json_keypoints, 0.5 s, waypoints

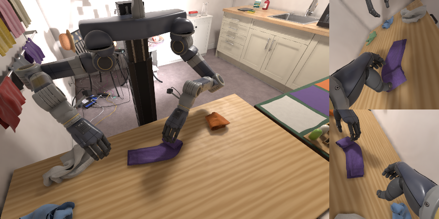R 428 -323 958, 0 0 -100, 81 58 0, 50, tips 15 14 124, 21 79 125, 4 80 125, -13 80 122, -28 82 109. L 418 -19 862, 7 -12 -99, -47 87 -13, 61, tips 15 -9 124, 21 -85 125, 4 -85 125, -13 -85 122, -28 -87 110. Base. Camera 840 -225 1449, -68 29 -67, 41 91 -3
{"right": {"points": [428.1, -323.4, 1077.6, 399.7, -343.6, 957.5, 456.9, -302.6, 957.7], "thumb": [14.5, 14.1, 124.1], "index": [21.0, 79.4, 125.3], "middle": [4.0, 79.5, 125.1], "ring": [-12.6, 79.8, 121.9], "little": [-27.8, 82.0, 109.0]}, "left": {"points": [409.6, -5.0, 981.2, 398.6, 16.3, 856.8, 436.6, -54.5, 867.8], "thumb": [14.8, -9.0, 123.9], "index": [21.4, -84.9, 125.2], "middle": [3.7, -85.2, 125.1], "ring": [-12.9, -85.4, 122.0], "little": [-27.8, -87.4, 109.6]}, "base": [0.0, 0.0, 0.000]}

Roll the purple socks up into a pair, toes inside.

{"right": {"points": [428.2, -323.2, 1077.5, 399.8, -343.5, 957.4, 457.1, -302.4, 957.6], "thumb": [14.6, 13.8, 124.0], "index": [21.0, 78.9, 125.3], "middle": [4.1, 79.8, 125.1], "ring": [-12.5, 80.0, 121.9], "little": [-27.8, 82.2, 108.9]}, "left": {"points": [401.5, 13.7, 977.5, 396.3, 23.4, 851.3, 434.2, -46.1, 870.7], "thumb": [14.9, -9.1, 123.9], "index": [21.3, -84.7, 125.2], "middle": [3.8, -84.6, 125.1], "ring": [-12.8, -85.3, 122.0], "little": [-27.7, -87.4, 109.6]}, "base": [0.0, 0.1, 0.000]}
